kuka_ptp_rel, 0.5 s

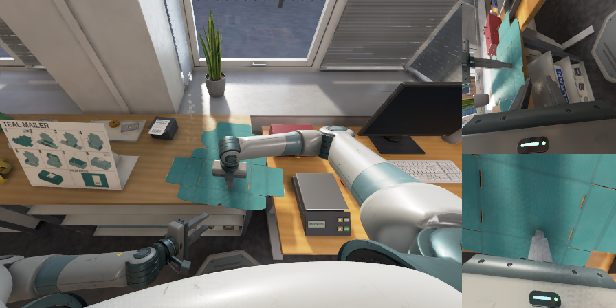R joints 62 25 -89 115 62 -91 102, 460 -57 15, 0 0 -100, -23 -97 0, 0. L joints 27 50 -97 141 -21 -59 -7, 325 66 4, 53 -55 -65, -69 17 -70, 40. Torso joints 762. Base. Head -9 52. Camera 128 -10 681, 61 -9 -79, -15 -99 0

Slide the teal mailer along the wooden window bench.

R: PTP_REL {A1 -1.03, A2 -0.44, A3 -1.59, A4 5.17, A5 -1.66, A6 -1.53, A7 5.57}
L: PTP_REL {A1 4.30, A2 1.81, A3 -0.03, A4 -1.66, A5 4.71, A6 5.55, A7 -1.32}
